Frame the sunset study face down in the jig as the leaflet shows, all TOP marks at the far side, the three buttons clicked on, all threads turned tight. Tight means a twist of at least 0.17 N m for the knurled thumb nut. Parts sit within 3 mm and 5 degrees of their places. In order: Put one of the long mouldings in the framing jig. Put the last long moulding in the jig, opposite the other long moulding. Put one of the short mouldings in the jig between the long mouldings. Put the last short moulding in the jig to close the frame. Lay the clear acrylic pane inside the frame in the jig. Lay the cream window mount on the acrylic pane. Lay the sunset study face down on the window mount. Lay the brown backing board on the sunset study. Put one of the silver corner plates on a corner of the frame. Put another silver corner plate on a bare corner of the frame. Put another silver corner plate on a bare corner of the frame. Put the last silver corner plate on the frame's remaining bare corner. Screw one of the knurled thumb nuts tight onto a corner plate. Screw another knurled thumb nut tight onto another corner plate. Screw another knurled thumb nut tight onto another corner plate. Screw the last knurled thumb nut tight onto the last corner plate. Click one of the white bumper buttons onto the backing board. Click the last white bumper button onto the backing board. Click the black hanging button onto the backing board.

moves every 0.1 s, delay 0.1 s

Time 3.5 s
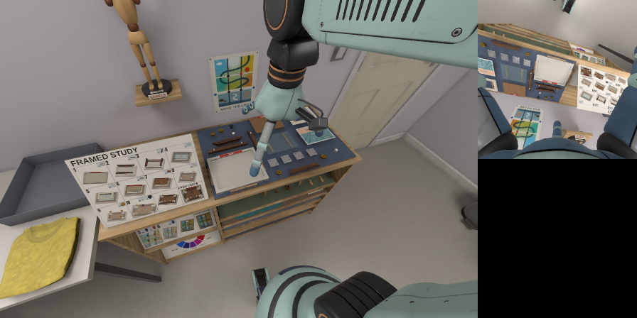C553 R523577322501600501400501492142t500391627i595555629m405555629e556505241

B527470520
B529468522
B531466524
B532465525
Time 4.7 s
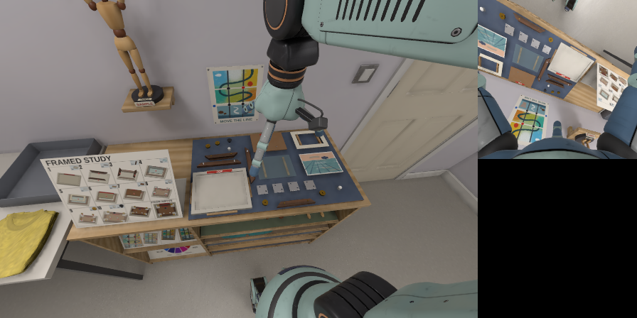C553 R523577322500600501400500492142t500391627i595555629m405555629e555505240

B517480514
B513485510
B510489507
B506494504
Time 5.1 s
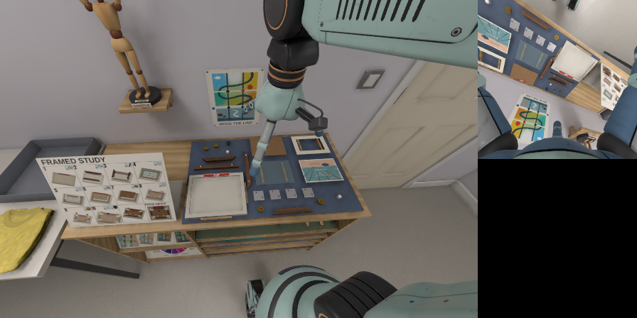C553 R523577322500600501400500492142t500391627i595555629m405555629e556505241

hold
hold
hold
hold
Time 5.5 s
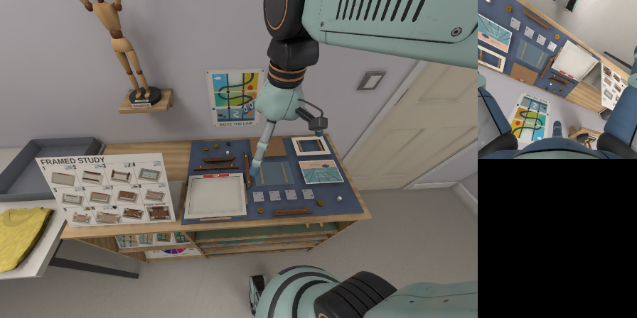C553 R523577322500600501400500492142t500391627i595555629m405555629e557505242

hold
hold
hold
R499502501500501500500t500504503i497498502m503498502
R498504502500502500500t500512510i489494508m511494508
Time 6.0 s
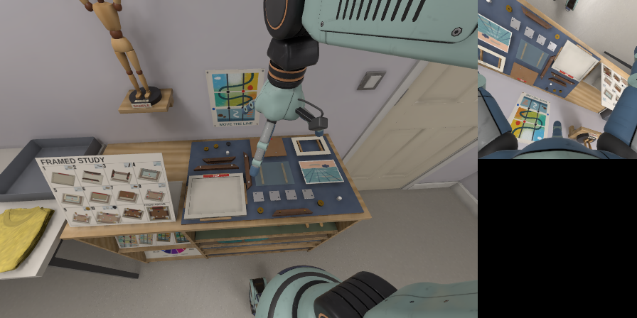C553 R523577322500600501400500492142t500391627i595555629m405555629e557505242

R497506504500503500500t500512510i489494508m511494508
R495508505500504500500t500512510i489494508m511494508
R494510506500506500500t500512508i492495506m508495506
R493512508500507500500t500512508i488493509m512493509
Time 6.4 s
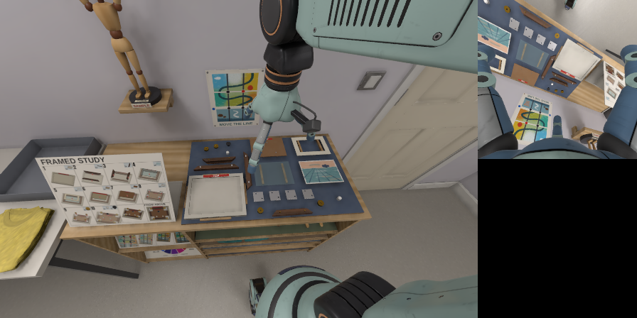C553 R521579324500600501400500497142t500403637i585549637m415549637e556505244

R492514509500508500500t500511507i489494508m511494508
R490516511500508500500t500509504i489494506m511494506
R489519512500510500500t500508502i488493503m512493503
R488521513500511500500t500507500i489494501m511494501
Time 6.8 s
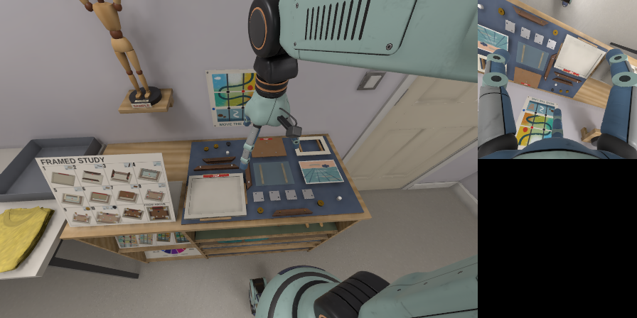C553 R518586328501600500400501508142t500417646i573542646m427542646e553506250

R488522513500512501500t500504500i490494500m510494500
R488522514501512501500t500504500i491494500m509494500
R487522514501512500500t500509500i490494500m510494500
R487522514500512500500t500510500i490494500m510494500
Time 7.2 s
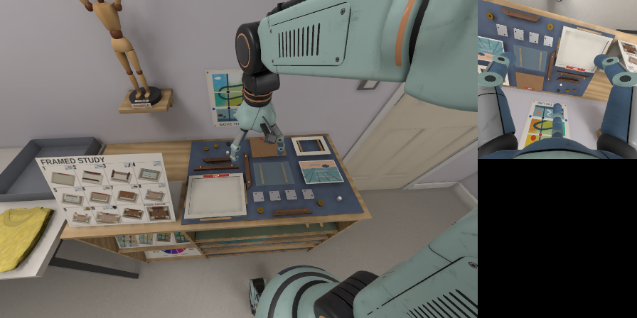C553 R512595333500600500403500526125t500424647i559534647m441534647e549507258

R487522514500512500500t500510500i490495500m510495500
R488522514501512500500t500508500i490494500m510495500
R488522514501512501500t500508500i490494500m510494500
R487522514500512501500t500508500i490494500m510494500
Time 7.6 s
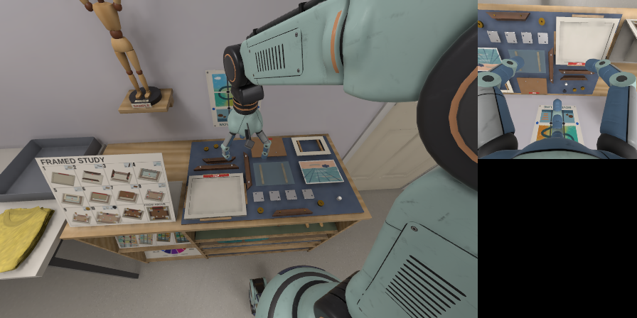C553 R507605340501600500410501543099t500437647i547527647m453528647e544510268

R487522514500512500500t500509500i490494500m510494500
R487523514500512500500t500510500i489494500m510494500
R487523514501512500500t500510500i489494500m511494500
R488523514501512500500t500510500i489494500m511494500
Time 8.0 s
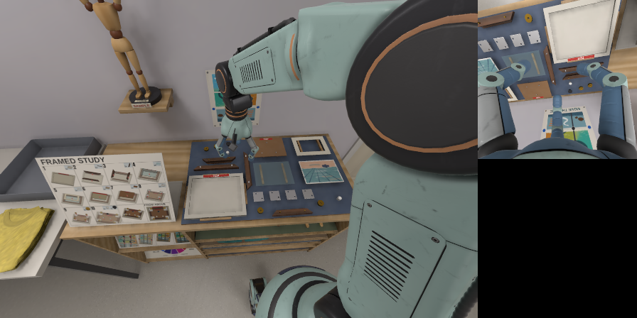C553 R500616347501600500421501561070t500449647i534520647m466520647e537516279

R488522514500512501500t500512500i495497500m505497500
R487522514500512501500t500512500i496497500m505497500
R487522514501512500500t500512500
R488522513501512500500t500504499i494497498m506497498
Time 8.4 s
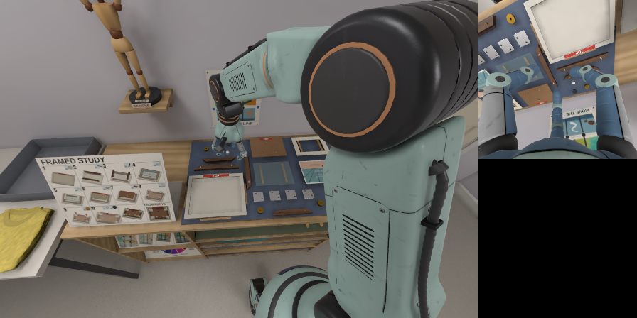C553 R494626353500600500434500575049t500463647i526515647m474515647e532522288

R487522514500512500500t500513496i481490492m518489492
R487523514500512500500t500505499i495497498m505497498
R487523514500512500500t500513496i488493494m512493494
R488522514501512501500t500498502i510506504m490506504
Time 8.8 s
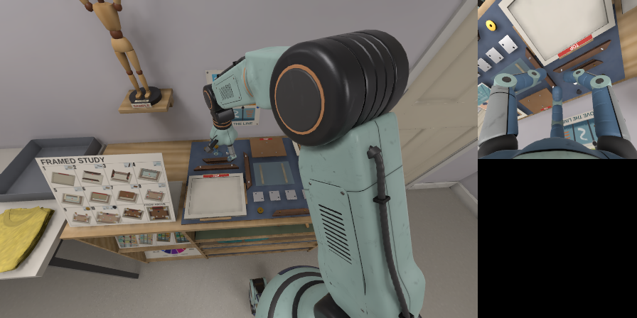C553 R489636359501600500449501586025t500474645i515509643m485509643e526530296

R488522514501512501500
R487522514500512500500
R487523514500512500500
R487523514501512500500
